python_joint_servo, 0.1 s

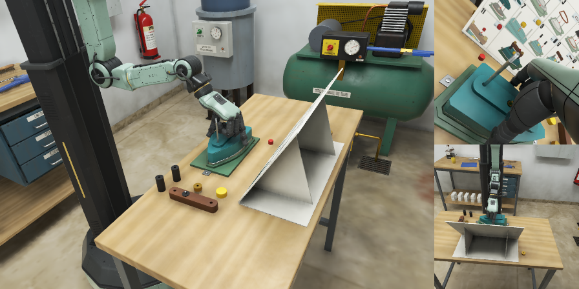R joints 13 -9 112 -6 -66 5, 508 -105 875, -2 -6 -100, 95 -31 0, 82, tips 19 -13 147, 20 123 149, 8 52 89, -14 48 79. Torso joints 758. Base. Camera 693 -1002 1433, -20 82 -54, 98 20 -7
arm.servo_j([0.227, -0.152, 1.952, -0.113, -1.157, 0.079])
arm.gripper.move(0.082)
arm.move_thumb(0.019, -0.013, 0.147)
arm.move_index(0.020, 0.123, 0.149)
arm.move_middle(0.008, 0.052, 0.089)
arm.move_ring(-0.014, 0.048, 0.079)
torso.move(0.758)
base.move(0.000, 0.000, 0.000)

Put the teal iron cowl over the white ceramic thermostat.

arm.servo_j([0.227, -0.150, 1.970, -0.112, -1.177, 0.076])
arm.gripper.move(0.083)
arm.move_thumb(0.020, -0.013, 0.148)
arm.move_index(0.020, 0.127, 0.147)
arm.move_middle(0.008, 0.053, 0.089)
